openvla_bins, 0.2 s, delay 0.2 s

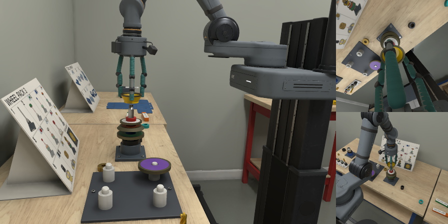R -130 -62 984, -4 97 23, -15 -24 96, 73. Base. Camera 403, 4 -97 -23

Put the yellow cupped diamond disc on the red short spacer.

128 138 130 128 128 128 127 128 128 128
